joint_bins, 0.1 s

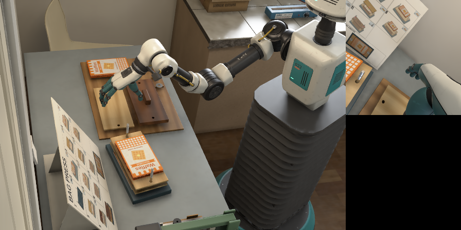R joints 64 10 76 -4 -96 13, 670 -342 147, 1 -1 -100, 93 -37 1, 96, tips 15 -21 118, 21 115 119, 4 115 120, -13 115 116, -29 113 96. Torso joints 242. Base. Camera 1468 654 1251, -55 -51 -67, -75 65 12

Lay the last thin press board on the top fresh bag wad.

120 138 133 138 131 130 254 128 128 128 128 128 128 128 128 128 128 128 128 128 128 128 128 128 128 128
